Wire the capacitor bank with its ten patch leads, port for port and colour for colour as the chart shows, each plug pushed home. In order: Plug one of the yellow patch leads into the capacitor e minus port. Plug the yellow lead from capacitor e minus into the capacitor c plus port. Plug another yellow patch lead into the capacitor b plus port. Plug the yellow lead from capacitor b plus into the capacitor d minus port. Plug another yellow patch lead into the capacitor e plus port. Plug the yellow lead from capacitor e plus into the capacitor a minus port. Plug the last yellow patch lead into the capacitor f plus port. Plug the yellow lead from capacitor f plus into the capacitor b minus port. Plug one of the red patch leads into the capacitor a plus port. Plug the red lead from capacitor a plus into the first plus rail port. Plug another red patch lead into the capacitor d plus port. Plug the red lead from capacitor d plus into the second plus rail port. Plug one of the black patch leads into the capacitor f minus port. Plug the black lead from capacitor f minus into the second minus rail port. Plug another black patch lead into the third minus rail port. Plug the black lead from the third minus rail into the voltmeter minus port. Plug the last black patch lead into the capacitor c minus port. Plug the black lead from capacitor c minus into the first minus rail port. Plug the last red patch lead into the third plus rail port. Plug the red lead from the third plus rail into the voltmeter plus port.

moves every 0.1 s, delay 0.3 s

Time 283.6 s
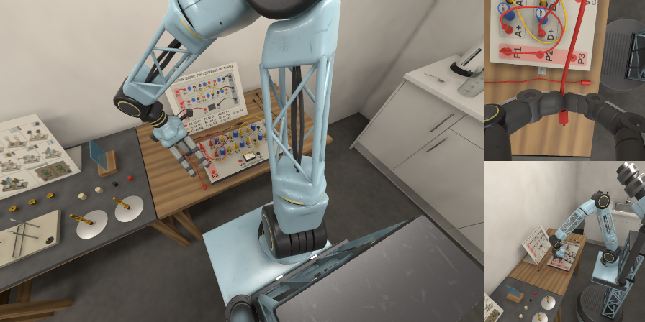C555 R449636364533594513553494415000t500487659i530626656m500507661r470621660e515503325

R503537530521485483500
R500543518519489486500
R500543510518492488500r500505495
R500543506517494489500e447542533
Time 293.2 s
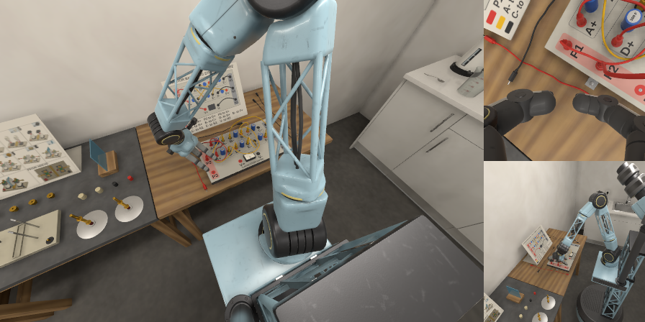C555 R440654377492591540579530447018t500478658i530623659m500519660r470624658e519504329

R497478502495497506500
R500470503495499502500
R502468503495500498500
R505475506493500497500
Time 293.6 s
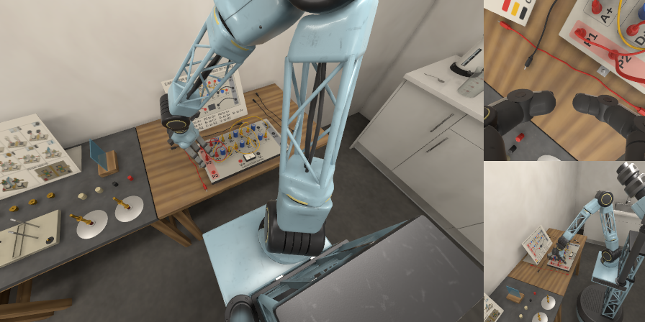C555 R438648378481593532578534448018t500478658i530623659m500519660r470624658e527502325

R512485512490502497500
R522493521488505497500
R532499530487508497500
R541502538487512498500
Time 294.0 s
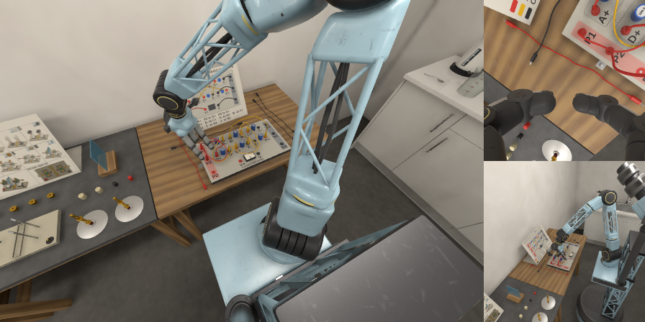C555 R440635380483596523578527444018t500478658i530623659m500519660r470624658e538502326

R548502544488514498500
R551502547490516499500
R551503548492517499500
R551504548494517499500
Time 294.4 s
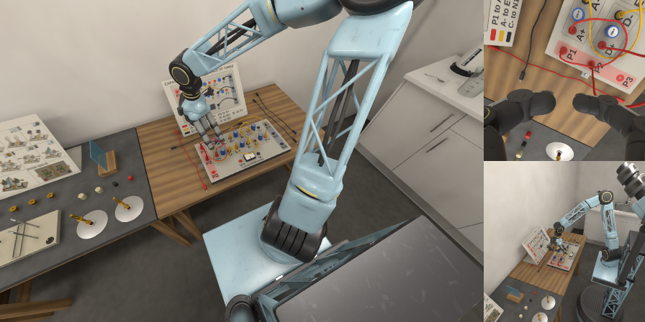C555 R454635392488599509571515431018t500478658i530623659m500519660r470624658e548507335

R550504548495517499500
R550504548496517499500
R549505549496518499500
R548506549497518499500
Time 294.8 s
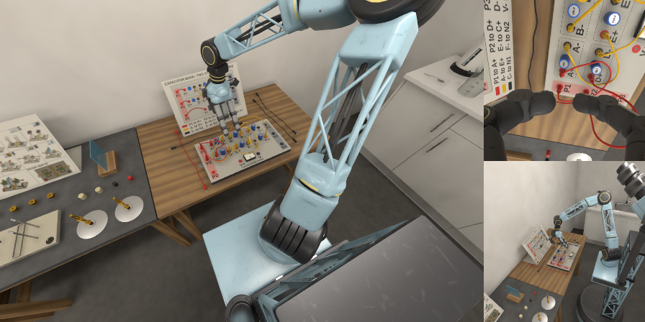C555 R475637411489599500553506415018t500478658i530623659m500519660r470624658e559514343

R548506550498518499500
R548507550498519499500
R547507551498519499500
R545508553499520499500
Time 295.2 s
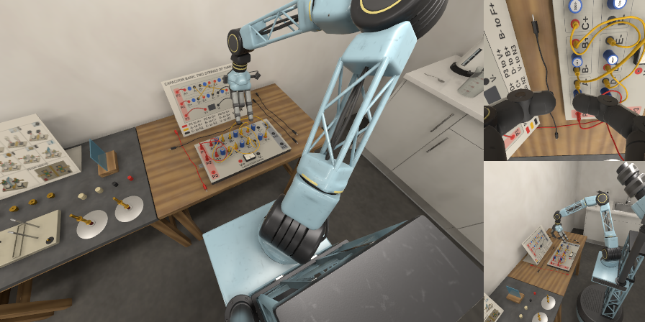C555 R495639432489599496529500404018t500478658i530623659m500519660r470624658e567521350

R543509553499520499500
R542510553499521499500
R541512555499521500500e505531528
R538514556500522500500e503534530
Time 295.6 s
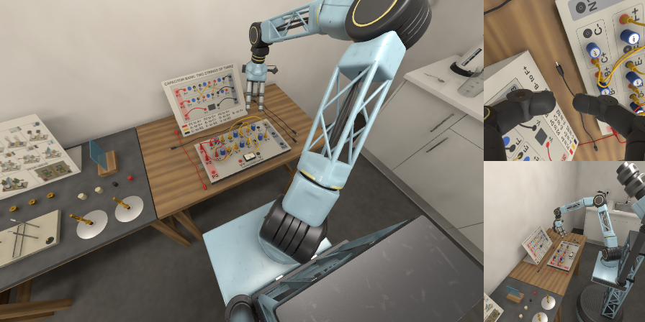C555 R517642456489599496498495400018t500478658i530623659m500519660r470624658e572532361

R536516557500523500500e499537531
R531518559500524500500e493540533
R525521560501525500500e488545535
R517525560502527500500
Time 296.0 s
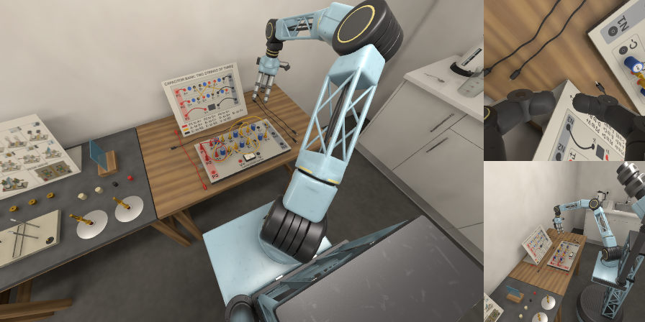C555 R532647476487599496470493405018t500478658i530623659m500519660r470624658e574543371

R507529558502527501500
R492532554503526502500
R480535547504524502500
R471531534505520501500
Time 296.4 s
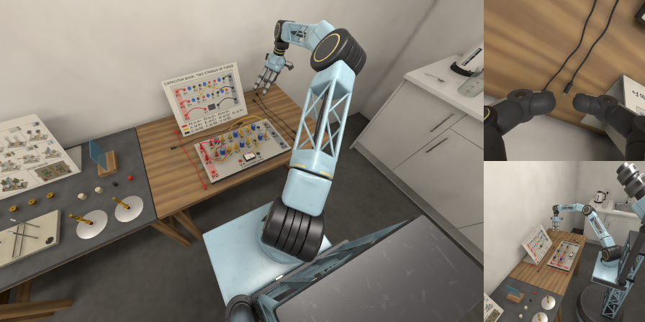C555 R542656500486599500438491422018t500478658i530623659m500519660r470624658e569562386

R469525523505515501500
R474517514505509501500
R482511509503505501500
R491504504
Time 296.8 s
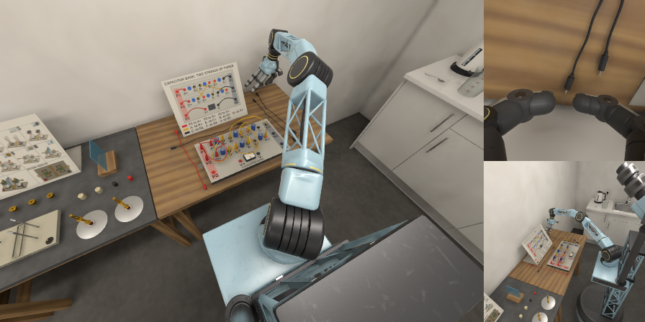C556 R535670517484598508417491445018t500478658i530623659m500519660r470624658e558582397

R496500501501501500500
hold
R499499500501500500500
hold
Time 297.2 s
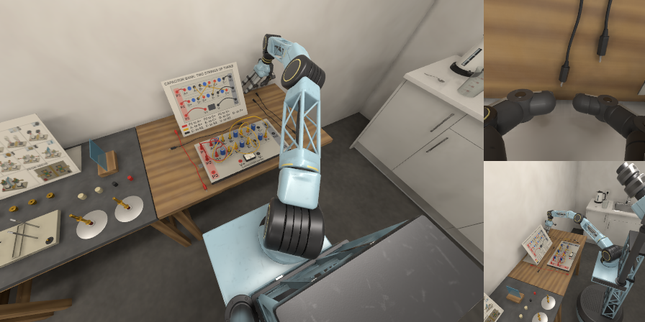C556 R529674521484598512413492451018t500478658i530623659m500519660r470624658e553586399

hold
R500503497500504500500t500499500m500501500
R501508495500509500500
R501513492500515500500
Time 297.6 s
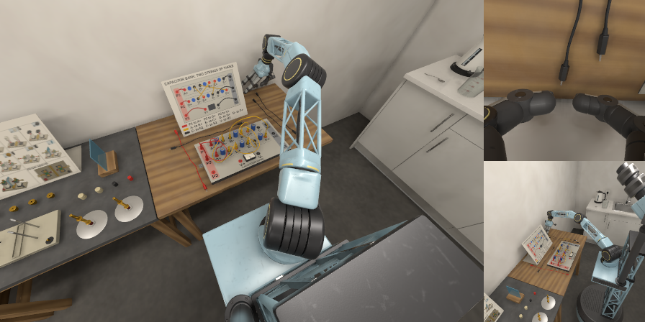C555 R529674521484598513413492451018t500478658i530623659m500519660r470624658e554584399

R502518489500520500500
R502520488500521500500
R502521489500519500500
R501522493500512500500
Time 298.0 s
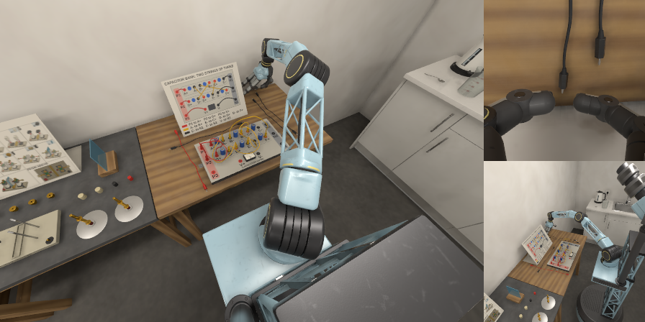C556 R529679518487598516405493470020t500477658i530623659m500520660r470624658e555579397

R500523496500506500500
R500519499
R499513500
R499506500
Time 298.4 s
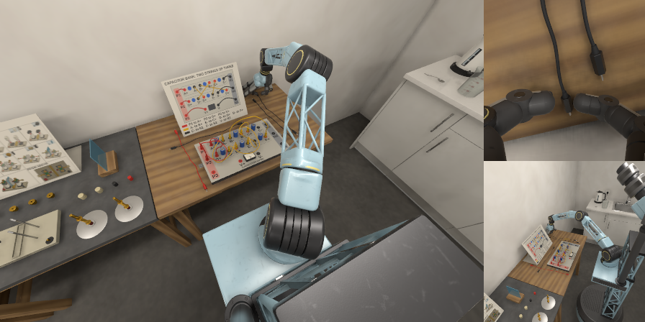C555 R530688515491598518401492489020t500477658i530623659m500520660r470624658e554577396

Rt500500501
hold
hold
R499505499t500499502
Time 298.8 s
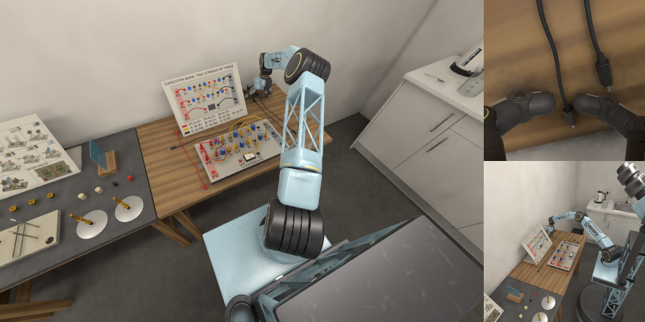C555 R530691515491598518401493489019t500478657i530623659m500520660r470624658e554579397

R499507499
hold
R498507499t500498503
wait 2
Rt500501502i500502498m500496500r500501499
Rt500503502m500495500
Rm500495500
Rm500495500
Rt500502502m500495500
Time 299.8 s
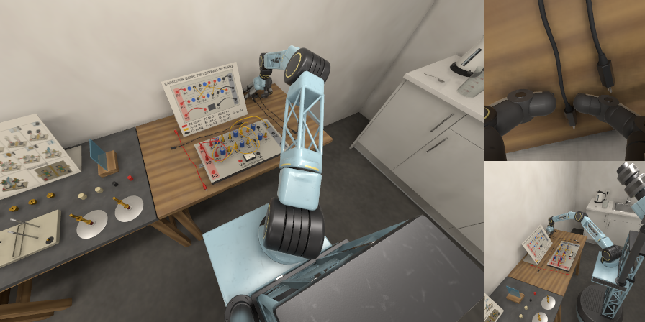C555 R530691515492598518401494489016t500479656i530622659m500519660r470624658e554579397

Rt500502502
Rm500495500
Rt500503501m500495500
Rt500503502
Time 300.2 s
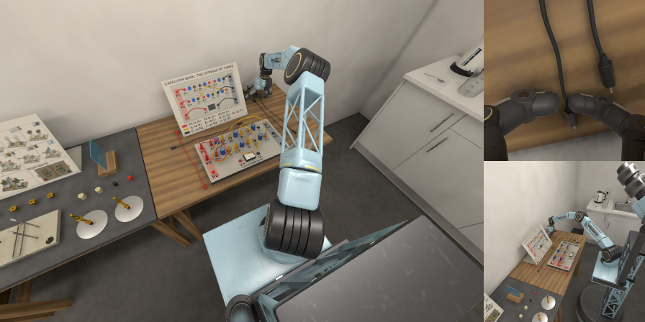C555 R531691515492598518401493489007t500482656i530622660m500513660r470623659e554579397

Rm500496501
Rt500503502m500496501
Rt500503502m500496501
Rt500503501m500498500
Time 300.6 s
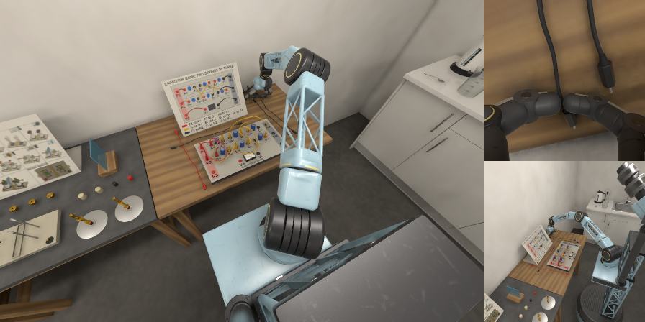C555 R530691515491598518401493489000t500485656i530622660m500508659r470623659e554579397

Rt500504498i500501499m500491495r500500499
Rt500510494i500498502m500482488r500497503
Rt500514491i500494505m500475482r500493505
R499503500i500492506r500492506
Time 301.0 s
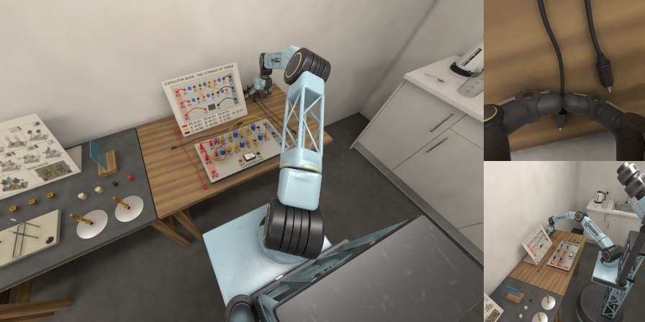C555 R530691515491598518401493489000t500486657i530622660m500507661r470623659e554579397

R498497499i500491506m500476483r500492506
R499486499i500492506r500492505
R500472498t500514492i500492505m500476483r500492505
R501467497i500492505r500492505
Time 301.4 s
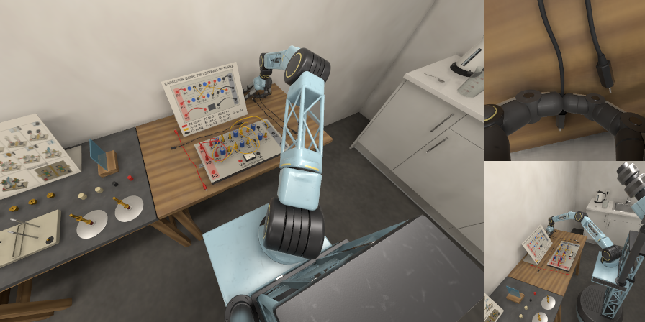C555 R530691515491598518401493489000t500487657i530616664m500506660r470614665e554578397

R500473497t500512493m500480486r500492505
R500484498t500509495i500492505m500485490r500492505
R500493499t500507496i500492504m500487492r500494503
Ri500495503r500497501
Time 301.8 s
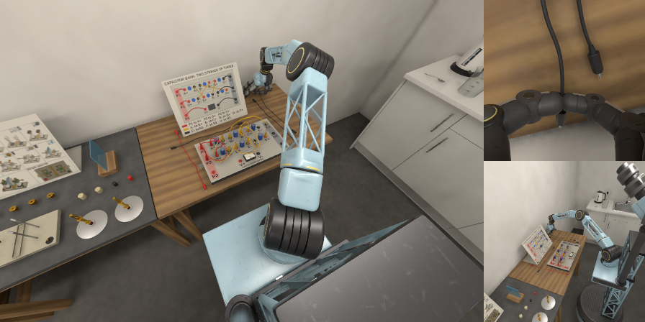C555 R530682514491598518401493489000t500487657i530607670m500506660r470606671e554573395

hold
Ri500498500r500498500
Ri500500499r500497501
Ri500503498r500502499
